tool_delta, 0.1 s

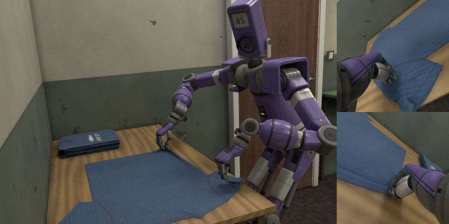R -54 532 1547, 0 100 0, -94 0 -34, 0, tips 14 44 122, 21 56 126, 2 55 125, -13 50 122. L 194 523 1104, -1 100 0, 94 1 34, 0, tips 13 -61 118, 22 -46 124, 4 -42 121, -12 -47 122. Base. Camera 1361, -1 21 98, 100 7 0

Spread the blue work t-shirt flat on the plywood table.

R500501495t506531483i498477489m502489495r500499499 L500498493500500500500t503511504i499500500m501494503r500496500 B500500500
